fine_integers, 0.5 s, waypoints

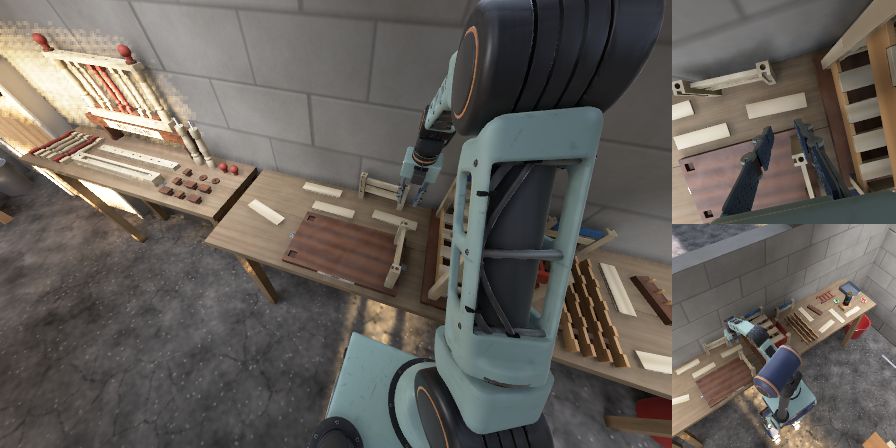R 554 119 177, 13 0 -99, 1 -100 0, 38. Base. Camera -10 161 713, 57 21 -80, 35 -94 0
55361,11878,17682,31306,182,2115,3824,0,0,0

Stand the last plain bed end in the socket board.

67713,13229,17832,31130,-71,4103,3824,-16,11,-2
